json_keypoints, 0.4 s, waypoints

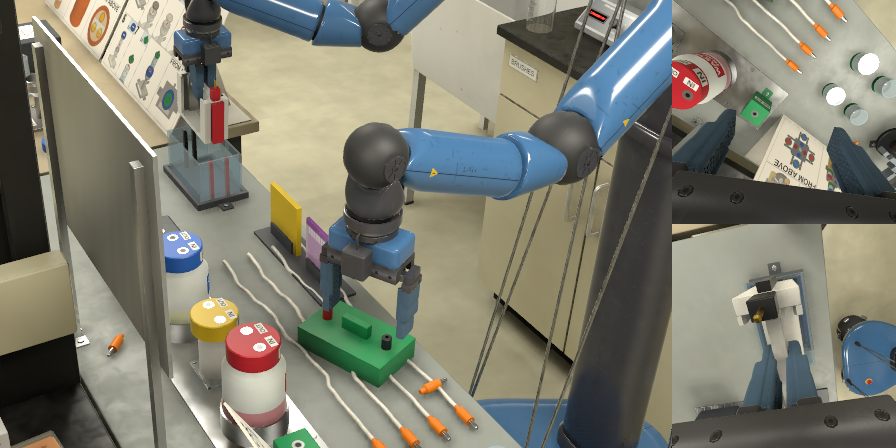R 539 -534 204, 0 -8 -100, -100 2 0, 12. L 678 251 270, 0 0 -100, -47 88 0, 94. Base. Camera 1274 1121 1085, -44 -71 -55, -86 52 3
{"right": {"points": [539.3, -524.4, 323.7, 554.7, -534.8, 204.1, 523.1, -534.2, 204.2]}, "left": {"points": [678.3, 250.9, 390.1, 651.3, 301.1, 270.1, 705.3, 200.7, 270.1]}, "base": [0.0, 0.0, 0.000]}

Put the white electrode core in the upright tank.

{"right": {"points": [544.7, -518.5, 306.5, 557.3, -529.3, 187.0, 531.5, -528.5, 187.0]}, "left": {"points": [678.3, 252.2, 389.7, 651.3, 302.2, 269.7, 705.3, 201.8, 269.8]}, "base": [0.0, 0.4, 0.001]}
